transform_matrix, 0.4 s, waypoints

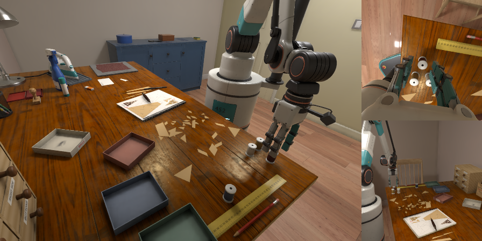R 454 248 68, 0 0 -100, 84 -54 0, 52. Camera 990 154 425, -76 -36 -53, -45 89 5
matrix: 0.540 0.841 -0.001 0.454 0.841 -0.540 0.001 0.248 0.001 -0.001 -1.000 0.068; gripper: 0.052

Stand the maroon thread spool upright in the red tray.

matrix: 0.540 0.841 -0.001 0.455 0.841 -0.540 0.000 0.248 0.000 -0.001 -1.000 0.039; gripper: 0.041
